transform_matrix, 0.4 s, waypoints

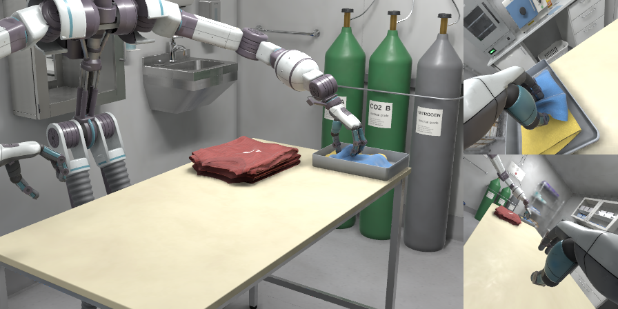R 576 -609 183, 17 46 -87, 30 81 50, 60, tips 21 18 153, 30 98 155, 6 98 155. L 782 532 61, 1 0 -100, -100 -10 -1, 40, tips 21 -28 153, 30 -88 154, 6 -88 154. Base. Camera 2035 -1505 764, -64 71 -29, 74 67 0
right matrix: -0.938 0.299 0.175 0.576 0.347 0.815 0.465 -0.609 -0.003 0.497 -0.868 0.183; gripper: 0.060; thumb: 0.021 0.018 0.153; index: 0.030 0.098 0.155; middle: 0.006 0.098 0.155
left matrix: 0.097 -0.995 0.012 0.782 -0.995 -0.097 0.001 0.532 0.000 -0.012 -1.000 0.061; gripper: 0.040; thumb: 0.021 -0.028 0.153; index: 0.030 -0.088 0.154; middle: 0.006 -0.088 0.154
base: 0.000 0.000 0.000

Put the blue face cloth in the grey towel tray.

right matrix: -0.938 0.299 0.175 0.577 0.347 0.815 0.465 -0.609 -0.004 0.497 -0.868 0.183; middle: 0.006 0.098 0.154
left matrix: 0.097 -0.995 0.012 0.785 -0.995 -0.097 0.001 0.533 0.001 -0.012 -1.000 0.089; gripper: 0.031; thumb: 0.022 -0.035 0.153; index: 0.030 -0.084 0.154; middle: 0.006 -0.084 0.154
